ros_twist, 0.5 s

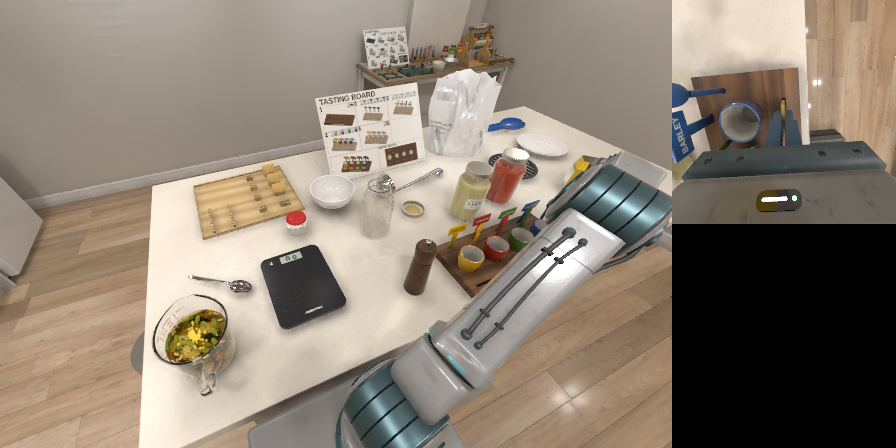R 228 -665 71, 0 -21 -98, -100 1 0, 4. Base. Head -24 44. Camera -1 116 642, 66 -29 -69, -41 -91 0

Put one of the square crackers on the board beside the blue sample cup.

twist: {linear: {x: -0.001, y: -0.002, z: -0.016}, angular: {x: 0.00, y: 0.00, z: 0.00}}
gripper: {position: 0.001}
cmd_vel: {linear: {x: 0.000, y: 0.000}, angular: {z: 0.000}}
head: {pan: 0.00, tilt: 0.00}
